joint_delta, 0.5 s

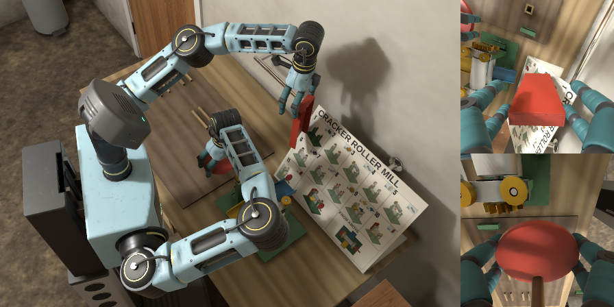R joints 111 6 -95 103 -67 73 75, 321 102 1015, -6 17 -98, -94 -33 0, 82, tips 19 -49 131, 19 50 132, -19 51 132, -19 -51 131. L joints 123 16 -106 52 -61 104 75, 558 134 1168, 0 0 -100, 77 63 0, 86, tips 19 51 131, 19 -51 131, -19 -43 131, -19 43 131. Torso joints 675. Base. Camera 157 -621 2119, 15 55 -82, 96 -27 -1

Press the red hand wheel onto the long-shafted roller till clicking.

R501499500500500500501485t499525499i501460495m502457495r502543494 L501501500502500500501501t500499500i500500500m500507500r500494500 B500500500
